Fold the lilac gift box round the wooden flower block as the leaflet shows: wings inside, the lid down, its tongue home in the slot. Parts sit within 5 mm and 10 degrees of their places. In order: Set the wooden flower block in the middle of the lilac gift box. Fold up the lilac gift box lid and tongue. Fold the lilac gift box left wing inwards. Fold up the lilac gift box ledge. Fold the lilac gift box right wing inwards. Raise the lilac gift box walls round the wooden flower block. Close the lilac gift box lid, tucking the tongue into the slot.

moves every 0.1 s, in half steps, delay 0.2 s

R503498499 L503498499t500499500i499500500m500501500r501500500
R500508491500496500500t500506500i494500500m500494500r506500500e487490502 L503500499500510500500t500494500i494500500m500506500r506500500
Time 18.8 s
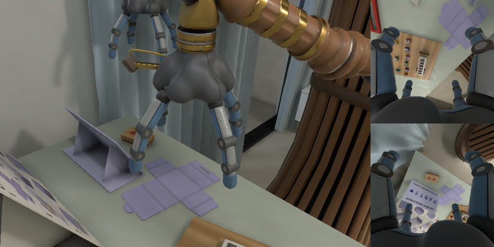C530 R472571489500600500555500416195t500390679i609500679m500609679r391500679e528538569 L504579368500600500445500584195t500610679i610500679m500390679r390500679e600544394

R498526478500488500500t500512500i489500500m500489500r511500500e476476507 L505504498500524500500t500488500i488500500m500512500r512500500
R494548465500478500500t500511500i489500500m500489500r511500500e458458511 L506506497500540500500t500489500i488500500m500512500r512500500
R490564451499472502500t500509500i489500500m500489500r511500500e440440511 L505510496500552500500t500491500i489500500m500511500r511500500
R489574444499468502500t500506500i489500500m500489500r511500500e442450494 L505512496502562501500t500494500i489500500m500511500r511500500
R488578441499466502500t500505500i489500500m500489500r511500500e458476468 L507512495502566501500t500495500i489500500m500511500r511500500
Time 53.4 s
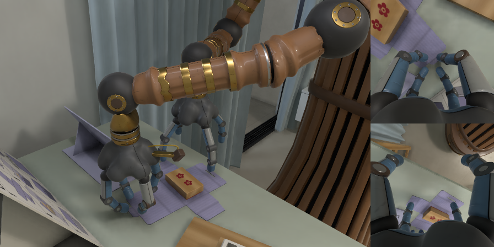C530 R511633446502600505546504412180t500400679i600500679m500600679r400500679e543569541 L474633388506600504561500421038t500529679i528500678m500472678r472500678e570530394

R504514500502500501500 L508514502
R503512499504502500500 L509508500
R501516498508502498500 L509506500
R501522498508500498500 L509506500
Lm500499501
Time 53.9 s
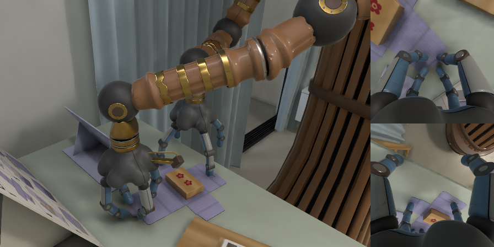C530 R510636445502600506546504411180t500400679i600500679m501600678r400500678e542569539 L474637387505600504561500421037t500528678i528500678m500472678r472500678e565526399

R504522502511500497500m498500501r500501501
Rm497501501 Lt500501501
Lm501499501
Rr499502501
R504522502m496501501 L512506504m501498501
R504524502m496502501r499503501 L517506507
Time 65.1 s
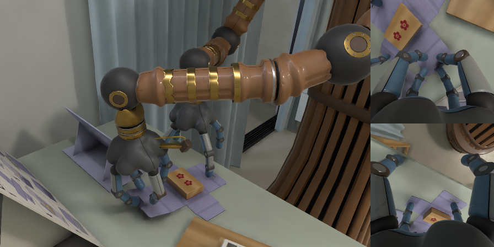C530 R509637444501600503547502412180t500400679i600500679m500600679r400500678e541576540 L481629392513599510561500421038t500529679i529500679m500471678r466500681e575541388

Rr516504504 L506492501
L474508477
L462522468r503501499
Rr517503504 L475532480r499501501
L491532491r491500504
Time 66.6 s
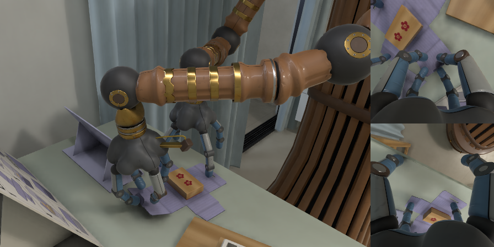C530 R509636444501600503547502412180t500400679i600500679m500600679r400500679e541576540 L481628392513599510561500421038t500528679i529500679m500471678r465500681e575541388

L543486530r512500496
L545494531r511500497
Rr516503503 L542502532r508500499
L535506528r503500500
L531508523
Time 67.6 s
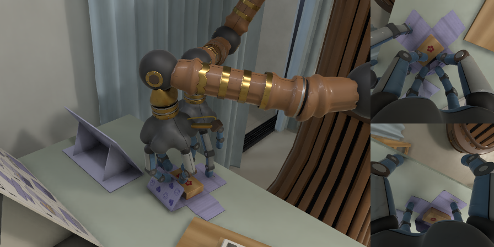C530 R509636444501600503547502412180t500400679i600500679m500600679r400500679e541576540 L498625405513599511561500421038t500528679i529500679m500471678r475500677e592556385

L457498466r497500501
L455512465
L458524468
L475532480
L495534493
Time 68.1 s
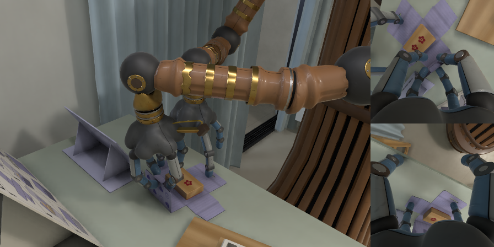C530 R509636444501600503547502412180t500400679i600500679m500600679r401500679e541576540 L489624398515598511561500421038t500528679i529500679m500471678r472500679e583548385

Rr515503503 L504524500
Rm493489503 L506510501
Rr515503502
hold
hold
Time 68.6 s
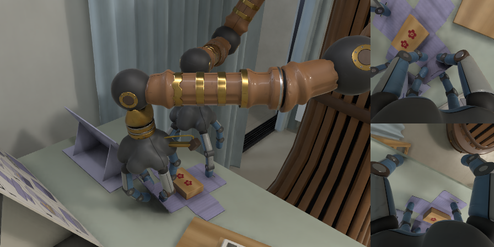C530 R509636444501600503547502412180t500400679i600500679m500600679r401500679e541576540 L486631396514598511561500421038t500528679i529500679m500471678r471500679e579546388

Rr515503503
L501500498
L499500497
hold
Rm494489502
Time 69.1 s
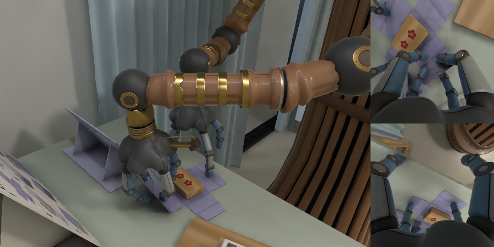C530 R509637444501600503547502412180t500400679i600500679m500600679r400500678e541576540 L486631396514598511561500421038t500528679i529500679m500471678r471500679e579546388

Rr515503504
hold
L505500503
L518498512
L528496520
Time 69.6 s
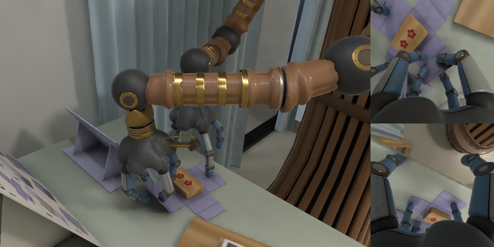C530 R509637444501600503547502412180t500400679i600500679m500600679r400500679e541576540 L486631396514598511561500421038t500528679i529500679m500471678r471500679e579545388

L526494519
L521494516
L517490511
L513488509
L509486505r502501499e503498490
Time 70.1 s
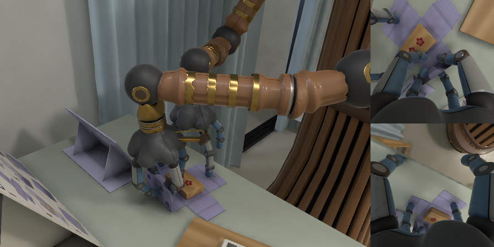C530 R509636444501600503547502412180t500400679i600500679m500600679r400500679e542576540 L491630400513599511561500421038t500528679i529500679m500471678r470500679e585551387

L509488505
L509486505499500502500r505500498
L511486508r505500498
L511486508498500504500r506500497
L512488507498500504500r506500497
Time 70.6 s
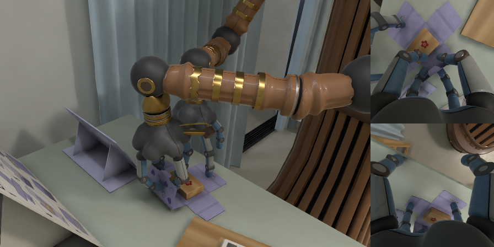C530 R509636444501600503547502412180t500400679i600500679m500600679r400500679e541576540 L493626402512599510561500421038t500529679i529500679m500471678r468500680e588553385

L512488507498500504500r505500498
Rr514503503 L511488506496500503500
L511492508495500504500
L513492509495500504500
Rm494490503 L513492509497500505500r501500500
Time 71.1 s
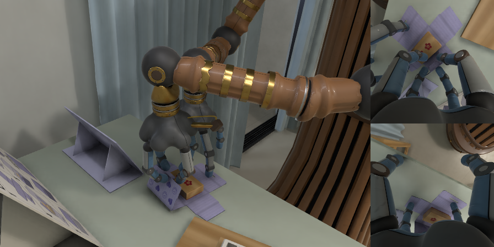C530 R509636444501600503547502412180t500400679i600500679m500600679r400500679e541576540 L496623404509599507561500421038t500529679i529500679m500471678r473500678e593557384

L513492509497500505500
L513494509r500500501
L505492503
L485494485502500496500r499500500
L467492473506500492500r498500500
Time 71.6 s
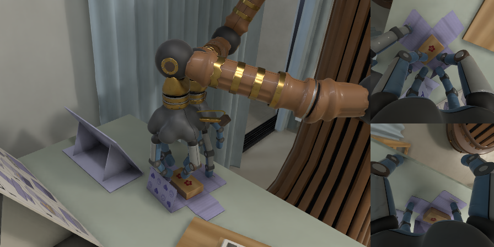C530 R509636444501600503547502412180t500400679i600500679m500600679r400500679e541576540 L499621406505600504561501421038t500529679i529500679m500471678r473500678e598561384

L463488471507500490500
L471476478506500492500
L488448489506500494500
L501432498505500496500
L504456500502500496500
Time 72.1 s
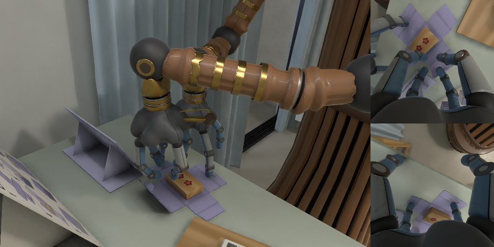C530 R509636444501600503547502412180t500400679i600500679m500600679r401500679e541576540 L492618401511599509561500421038t500529679i529500679m500471678r472500679e588552383

hold
hold
Rm494489502
L501500498502504501500t500505500i504500500m500496500r496500500
L497504494504518502500t500510500i510500500m500490500r490500500
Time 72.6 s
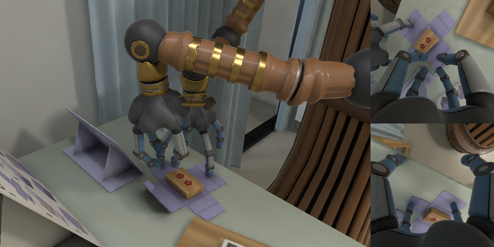C530 R509636444501600503547502412180t500400679i600500679m500600679r400500679e541576540 L492609401514598511561500421038t500529679i529500679m500471678r471500679e586549382

L489510487504532505500t500513500i513500500m500487500r486500500
L483516484506546506500
L481520481508558506500
L477520479509564509500t500502500
L477528479509562509500
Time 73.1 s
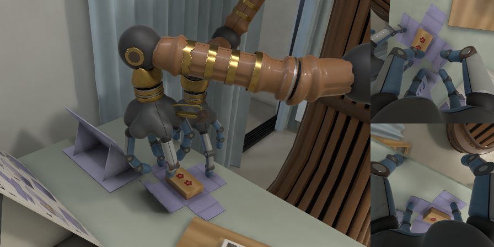C530 R509636444501600503547502412180t500400679i600500679m500600679r400500679e541576540 L489612398514598511536505407063t500542679i541500679m500459678r459500679e584546381

L481546481508552506500
Rm495489503 L487562486504540505500
L499566497502520505500
Rr513503503 L510560507e501512512
L513546509499500502500e504510509
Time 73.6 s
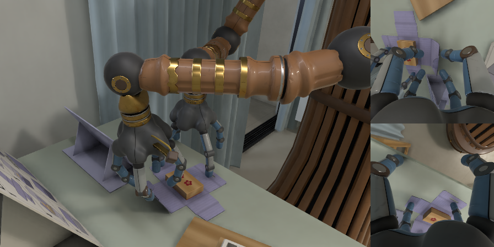C530 R509636444501600503547502412180t500400679i600500679m500600679r400500679e541576540 L484624393515598511489513401066t500543679i542500679m500458679r457500679e577540382

L511528506
L507514504
hold
hold
Lt500496500i496500500m500503500r503500500
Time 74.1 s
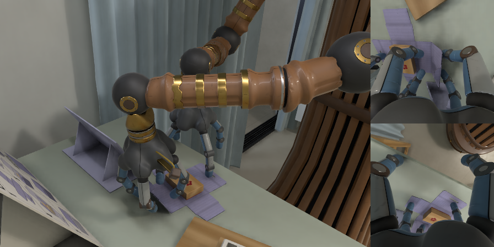C530 R509636444501600503547502412180t500400679i600500679m500600679r400500679e542576540 L486633395514598511488513402066t500543679i542500679m500458679r457500679e579543384

Lt500495500i495500500m500504500r504500500
Li495500500m500504500r504500500
Lt500495500i495500500m500504500r504500500
Lt500495500i495500500m500504500r504500500
Lt500495500i495500500m500504500r504500500
Lt500495500i495500500m500504500r504500500
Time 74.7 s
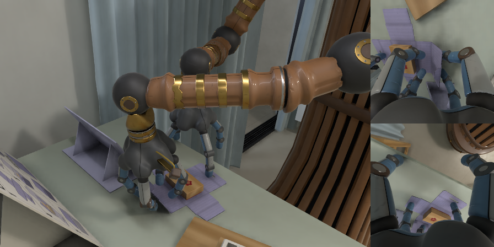C530 R509636444501600503547502412180t500400679i600500679m500600679r400500679e542576540 L486633395514598511488513402056t500537679i537500679m500462679r461500679e579543384

Lt500495500i495500500m500504500r504500500
Lt500495500i495500500m500504500r504500500
Lt500495500i495500500m500504500r505500500
Lt500495500i494500500m500505500r505500500
Lt500495500i494500500m500505500r505500500
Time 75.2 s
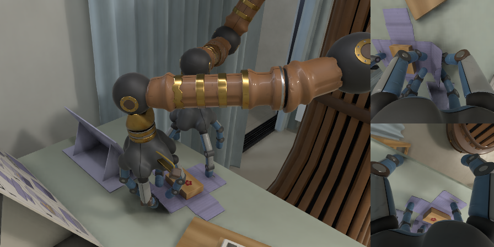C530 R509636444501600503547502412180t500400679i600500679m500600679r400500679e542576540 L486633395514598511488513402042t500529679i530500679m500467679r467500679e579543384

Rr512502502 Lt500495500i494500500m500505500r505500500
Lt500495500i494500500m500505500r505500500
Lt500495500i494500500m500505500r505500500
Lt500495500i494500500m500505500r505500500
Rr512502503 Lt500500499i494500499m500505500r505500500
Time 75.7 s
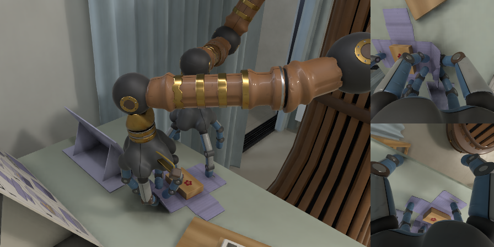C530 R509637444501600503547502412180t500400679i600500679m500600679r400500679e542576540 L486633395514598511488513402029t500522679i522500679m500474679r474500679e579543384

Lt500502500i493500499m500505500r505500500
Li494500500m500505500r505500500
Lt500501500i495500500m500505500r506500500
Li494500500m500506500r506500500
Li494500500m500506500r500500499
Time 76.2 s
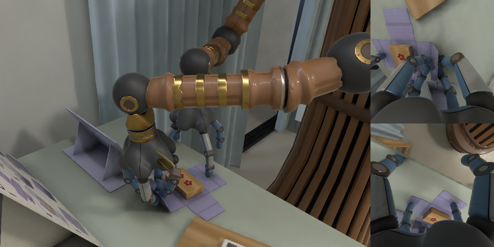C530 R509637444501600503547502412180t500400679i600500679m500600679r400500678e541576540 L486633395514598511488513402020t500521679i513500679m500481679r480500679e579543384

Rr512502504 Li498500499m500506499
Lm500507499
Rm496489503 Lm500507499
Lm500507499
R503524506 Lt500492497i486499493m501513492r512499494
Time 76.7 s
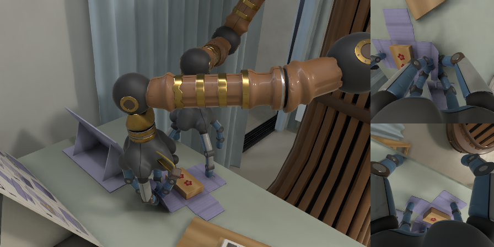C530 R509636444501600503547502412180t500400679i600500679m500600679r400500679e542576540 L486633395514598511488513402014t500521679i510501680m500487680r481501679e579543384

Lt500481490i470499480m501528479r528499483
Lt500473481i458498465m501540464r540499469
Lt500475482i458499463m501540464r538498470
Rr512502502 Li459499464r533496473
Lt500478485r532495475
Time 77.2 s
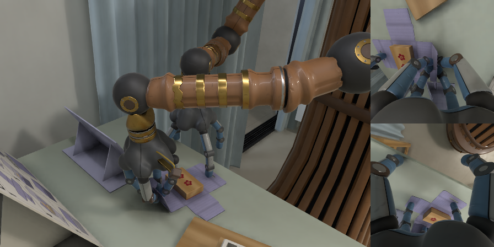C530 R509636444501600503547502412180t500400679i600500679m500600679r401500679e542576540 L486633395514598511488513402006t500516677i508501679m498491679r486503677e579543384

Li459500465
Lm502540465
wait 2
L499496497498498504500r532494475
Rr511502503 L502490501494498506500
L507482504492500511500
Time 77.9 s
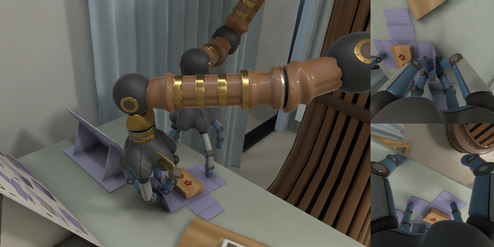C530 R509636444501600503547502412180t500400679i600500679m500600679r401500679e541576540 L487633395514598511488513402004t500515676i508501678m498491678r488503676e579543385

L511476506490500515500i459501464m503540464r531493476
L515474510490500515500
L517474511488500514500
L519476515488500514500
L521478516491498513500t501479485r531492476
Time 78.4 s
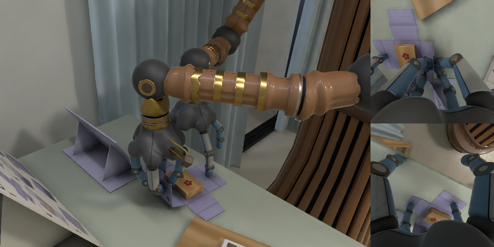C530 R509636444501600503547502412180t500400679i600500679m500600679r401500679e541576540 L489629397505600504487505401004t500515676i508501678m498491678r488503675e588550380

Rm497489502 L521480516492498511500
L523484517492500511500t501479485m504541463r530491476
L523488517493500510500
L523492517494500506500
L521494516495500504500t501480486i458501463r530490477
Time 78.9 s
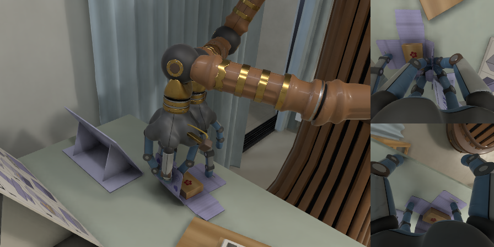C530 R509636444501600503547502412180t500400679i600500679m500600679r401500679e541576540 L494623401491599494488493401003t500514675i508501678m498491678r488503675e600558378

Rr510502502 L519496515498500504500
L517496511499500502500
Rm497489503 L510498507
L504498502500500500500t501480487m504542462r529489478
L502498501t501480487i458502462
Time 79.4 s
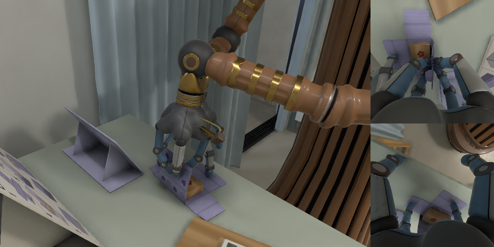C530 R509637444501600503546502411180t500400679i600500679m500600678r401500679e541576540 L499622405488599491488489401003t500514675i508501678m498491678r488503675e606563379

Rr510502503
L497498496501500498500
L481498485506500492500
L469498474509500487500t501481487m505542461r528488479
L469502474509500487500
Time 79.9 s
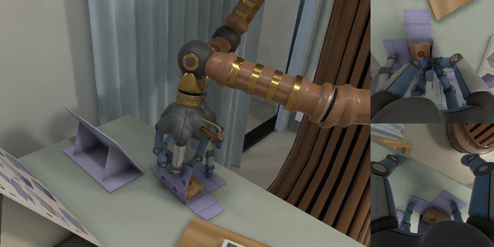C530 R509637444501600503546502411180t500400679i600500679m500600679r400500679e541576540 L498622404489599492488490401003t500514676i508501678m498491678r488503675e606563379

L473506479509500491500
L478510481508500493500t501481487i457503460m501539466r529488478
L482512483506500494500t501481487
Rr509502503 L484516487t502481487m501540465r529487479
L486518488t502481487m502540464r528487479
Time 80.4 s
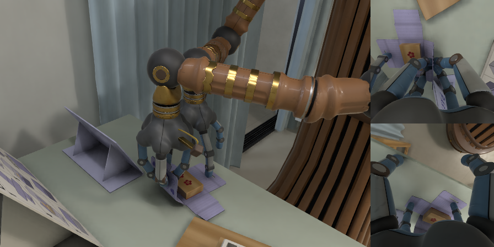C530 R509636444501600503546502411180t500400679i600500679m500600679r401500679e542576540 L491625399499600500487500401003t500514676i508501678m498491678r489503675e594554379

Rm497489504 L490518490t502481487
Rm498489504 L493518492498500504500t502481487
L496516495497500505500t502481487i456504460r528486479
Rm498489503r509501502 L499512497t502481487m502541463
L499506497t502481487
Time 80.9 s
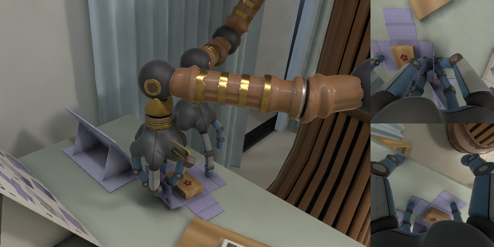C530 R509636444501600503546502411180t500400679i600500679m499600679r400500679e542576540 L488630397500600501487501401004t500514676i508501678m498491678r488502676e590552380

Rm498489502 Lt502481488
Lt502481488r527485480
Rr509501502 Lt502481488
Lt501488492i469503476m502529478r520493487
Rm499489502 Lt500497498i492501495m500508495r505498497
Lt500501500i501500500m500499500r499500500
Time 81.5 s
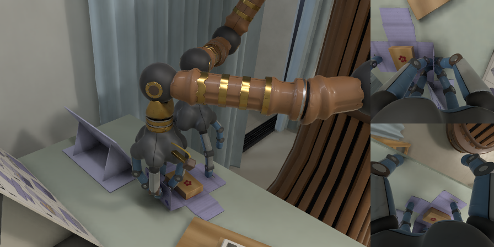C530 R509636444501600503546502411180t500400679i600500679m500600679r401500679e541576540 L488631397500600500487500401003t500514676i508501678m498491678r488502676e591553381

Lt500501500i501500500r499500500
Lt500502499i501501499m500499499r498499499
L503502499499500502500t500502499i501501499m500499499r498499499
Rr508502502 Lt500508500i509501499m500492499r491498500
Lt500517502i523500499m501482500r482497502
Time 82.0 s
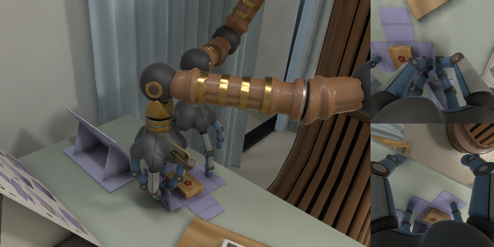C530 R509637444501600503546502411180t500400679i600500679m500600679r401500679e541576540 L488631396499600500487500401010t500517676i511500679m499488679r486504676e591553380

Lt500523502i530500499m501478500r476497503
Lt500521502i525499501m501477501r478498503
Rr508501502 Lm501483501
Lt500504501
Rm498489503 Lt500499500i502500501m500495500
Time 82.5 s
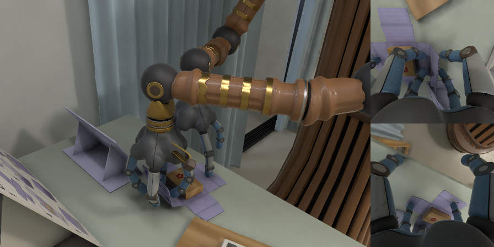C530 R509637444501600503546502411180t500400679i600500679m500600679r401500679e541576540 L488632396498600500487499401059t500543678i539500678m500465678r461500678e592553380

Rr507501502
L502494501t500498500
L502478501e493490492
L502460501501500498500e491484486
L502440501
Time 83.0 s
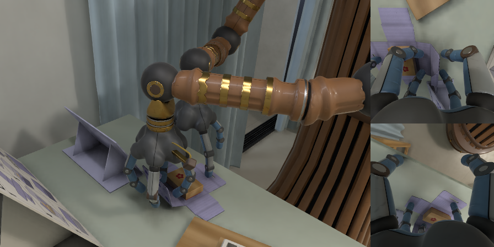C530 R509637444501600503546502411180t500400679i600500679m500600679r401500679e542576540 L488631397498600500487499401066t500543678i543500679m500457679r457500679e592553380

L506428501504498497500
Rm499489503 L520430497507490499500
L533444493511484501500
L544472485515478501500
L549494481519472503500
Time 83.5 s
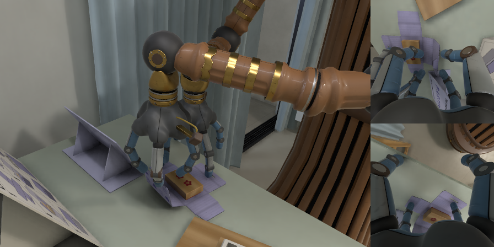C530 R509637444501600503546502411180t500400679i600500679m500600679r401500679e542576540 L490615397499600502490502400066t500543679i543500679m500457679r457500679e593551376

L551504482519470503500
L551504482519470503500
L551502482519472503500
L550502484519472503500
L550502484519472503500
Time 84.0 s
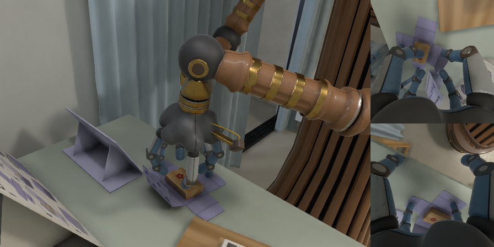C530 R509637444501600503546502411180t500400679i600500679m500600679r400500679e542576540 L503612392491598518517519403066t500543679i543500679m500457679r457500679e610562374

L550508484519472503500
L545524483519470503500
L542540486519472503500
L538546489516474504500
Rr507501503 L533546490514476503500
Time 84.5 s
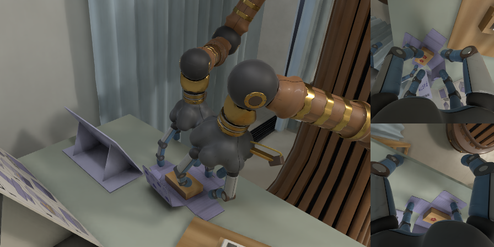C530 R509637444501600503546502411180t500400679i600500679m500600679r400500679e541576540 L516615388480593531541537417066t500543679i543500679m500457679r457500679e628574382

L527540492512480502500
L519530494508486502500
L510516499
hold
Rm500490503 L500498500500500500500
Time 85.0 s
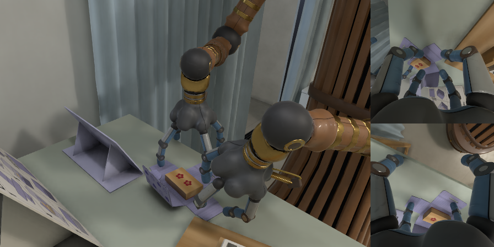C530 R509636444501600503546502411179t500400679i600500679m500600679r400500679e541576540 L523625386471588537554547430066t500543679i543500679m500457679r457500679e639582395

hold
Rr506500501 L500502500t500497500i496500500m500504500r504500500
L499514497t500491500i491500500m500509500r509500500
L499522497t500489500i488500500m500512500r512500500
L498524499500502500500i492500500m500509500r508500500
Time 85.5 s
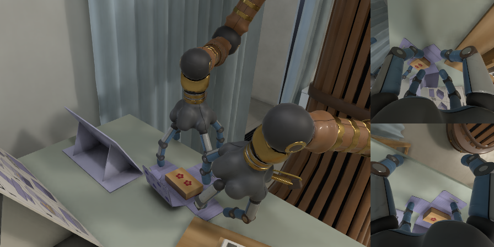C530 R509636444501600503546502411179t500400679i600500679m500600679r401500679e541576540 L523626386471588538554547430063t500541679i541500679m500459679r459500679e639582396

L499526502t500492497i486500495m500514495r514500495
L498524504t500498500i497500500m500502500r503500500
L500522504t500495498i492500497m500508497r508500497e502500496
L498518504t500503502i504500502m500496502r496500502
L498512504t500499500i498500500m500501500r502500500
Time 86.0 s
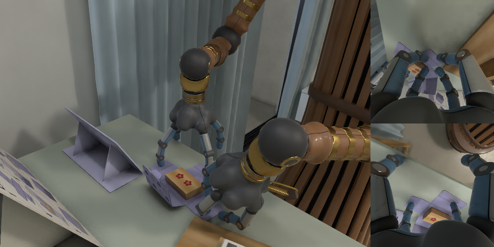C530 R509636444501600503546502411179t500400679i600500679m500599679r401500679e541576540 L522633386471588538553548430037t500529678i527500677m500473677r473500677e639582396

L496504507t500491496i486500494m500513494r514500494
L493500512t500484491i473500485m500526485r526500485
L492498511t500485492i477500487m500523487r523500487
L493496510t500509505i514500507m500487507r486500507
Rm500491502 L495498509
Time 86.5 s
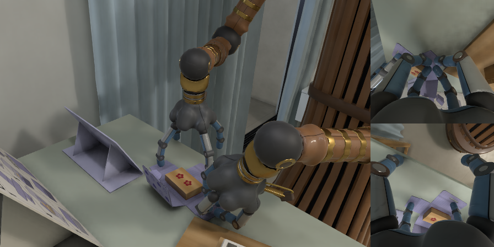C530 R509636444501600503546502411179t500400679i600500679m500599679r400500679e541576540 L521635388471588538553547430008t500516671i510501669m500488669r489500669e639582396

Rr505501502 L497498505t500512507
hold
Lt500503502
hold
Lt500504502
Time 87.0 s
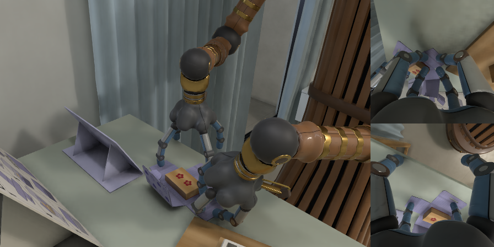C530 R509636444501600503546502411180t500400679i600500679m500600679r400500679e541576540 L520634389471588538553547430035t500526678i528500679m500472679r472500679e638582395

L500500500
L500494500t500505502
L504490497
L511492488
Rr505500502 L517500482t500499499
L511512488t500498499
L503518495
